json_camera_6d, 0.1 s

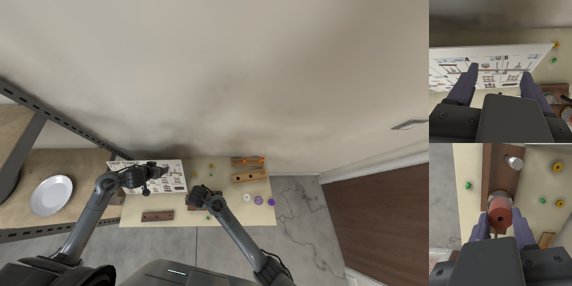R -65 294 753, 0 41 91, -32 -87 38, 37. L -289 131 756, 8 -1 100, 98 17 -8, 69. Base. Head 11 66. Camera 1038, 0 -41 -91
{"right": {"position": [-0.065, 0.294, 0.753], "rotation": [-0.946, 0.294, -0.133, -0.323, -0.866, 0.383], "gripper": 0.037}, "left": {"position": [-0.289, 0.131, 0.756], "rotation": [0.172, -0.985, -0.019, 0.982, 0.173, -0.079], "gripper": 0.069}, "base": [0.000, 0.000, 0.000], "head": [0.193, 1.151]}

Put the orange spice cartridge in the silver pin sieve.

{"right": {"position": [-0.065, 0.301, 0.769], "rotation": [-0.946, 0.294, -0.135, -0.324, -0.866, 0.381], "gripper": 0.000}, "left": {"position": [-0.289, 0.131, 0.756], "rotation": [0.172, -0.985, -0.019, 0.982, 0.173, -0.079], "gripper": 0.069}, "base": [0.000, 0.000, 0.000], "head": [0.191, 1.150]}
